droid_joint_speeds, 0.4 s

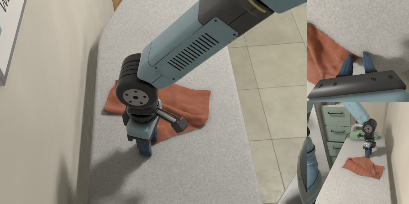R joints 56 28 -3 110 1 42 11, 478 -509 892, -1 0 -100, 94 33 -1, 32. Camera 857 -122 1704, -46 -43 -77, -62 78 -7

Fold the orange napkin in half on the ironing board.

[0.02, 0.00, 0.00, 0.00, 0.01, 0.01, -0.02, 0.89]
